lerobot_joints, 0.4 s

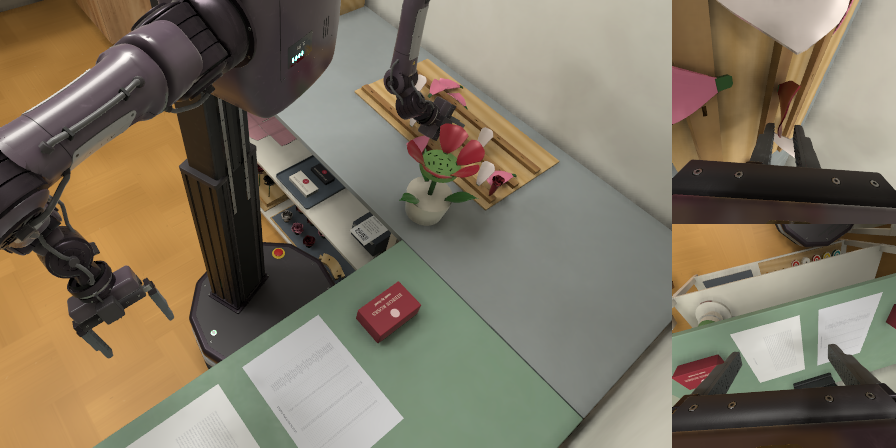R joints -41 102 -82 119 60 -10 105, 70 -450 962, 42 0 -91, 42 89 19, 110. L joints 27 63 -114 76 41 -51 54, 324 552 824, 58 59 -56, 8 64 76, 23. Torso joints 917. Base. Camera 507 -614 1822, -25 54 -81, 86 51 8
{"right_j1.pos": -41.1, "right_j2.pos": 102.5, "right_j3.pos": -82.0, "right_j4.pos": 118.6, "right_j5.pos": 59.6, "right_j6.pos": -10.1, "right_j7.pos": 104.6, "right_grip.pos": 100, "left_j1.pos": 26.6, "left_j2.pos": 62.6, "left_j3.pos": -113.9, "left_j4.pos": 75.6, "left_j5.pos": 41.3, "left_j6.pos": -51.5, "left_j7.pos": 53.8, "left_grip.pos": 21, "t1.pos": 917.0, "forward.pos": 0.0, "left.pos": 0.0, "turn_left.pos": 0.0}

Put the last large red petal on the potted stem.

{"right_j1.pos": -41.1, "right_j2.pos": 102.5, "right_j3.pos": -82.0, "right_j4.pos": 118.6, "right_j5.pos": 59.6, "right_j6.pos": -10.1, "right_j7.pos": 104.5, "right_grip.pos": 100, "left_j1.pos": 26.3, "left_j2.pos": 61.6, "left_j3.pos": -112.7, "left_j4.pos": 73.0, "left_j5.pos": 38.9, "left_j6.pos": -50.1, "left_j7.pos": 55.6, "left_grip.pos": 21, "t1.pos": 917.0, "forward.pos": 0.0, "left.pos": 0.0, "turn_left.pos": 0.0}
